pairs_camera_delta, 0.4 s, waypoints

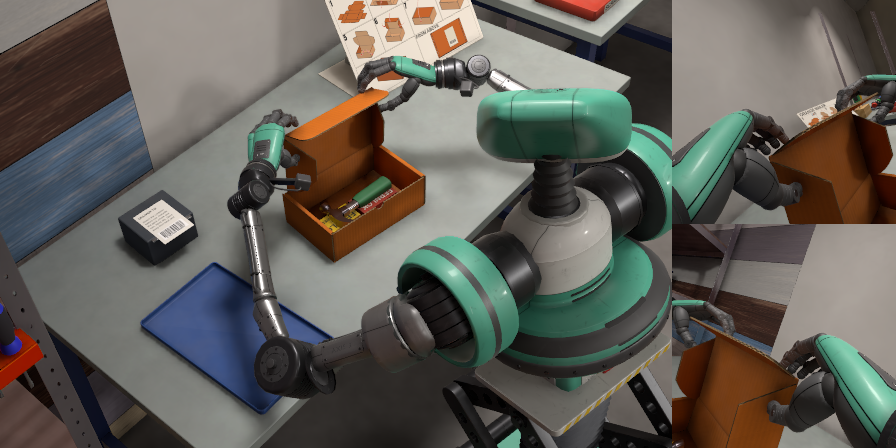R 79 -264 1858, -73 59 33, -68 -66 -33, 45, tips 14 20 124, 21 78 125, 4 81 125, -12 80 122, -28 82 109. L -85 -166 1774, 38 -9 92, 13 99 4, 54, tips 13 -13 124, 21 -82 126, 4 -83 125, -12 -80 122, -27 -82 109. Base. Camera 2140, -6 -71 -70

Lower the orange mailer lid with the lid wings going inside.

R: position x=+21 y=+28 z=-10 rotation rx=+9.6 ry=-6.3 rz=+5.7 grip=+12 thumb thumb_x=+2 thumb_y=-10 thumb_z=+1 index index_x=+0 index_y=+4 index_z=+0 middle middle_x=+0 middle_y=+0 middle_z=+0 ring ring_x=+0 ring_y=+1 ring_z=+0 little little_x=+0 little_y=+1 little_z=+0 | L: position x=+23 y=+28 z=-9 rotation rx=+9.8 ry=-6.0 rz=+5.0 grip=-1 thumb thumb_x=+2 thumb_y=+1 thumb_z=+0 index index_x=+0 index_y=+0 index_z=+0 middle middle_x=+0 middle_y=+2 middle_z=+0 ring ring_x=+0 ring_y=-1 ring_z=+0 little little_x=+0 little_y=-1 little_z=+0 | base forward=+0 left=+0 turn_left=+0.0
